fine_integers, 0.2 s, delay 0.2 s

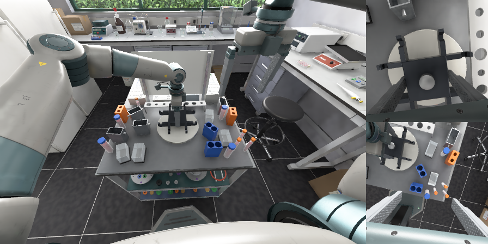R 457 -256 364, 0 0 -100, 0 -100 0, 128. L 621 -47 94, 0 0 -100, 100 -9 0, 102. Base. Camera 137 -13 599, 66 -9 -75, -14 -99 0
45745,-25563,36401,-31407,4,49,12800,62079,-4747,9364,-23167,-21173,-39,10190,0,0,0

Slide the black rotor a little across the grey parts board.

45592,-25556,36444,-31407,3,45,12800,61906,-4871,9382,-23173,-21148,-13,9164,11,5,2
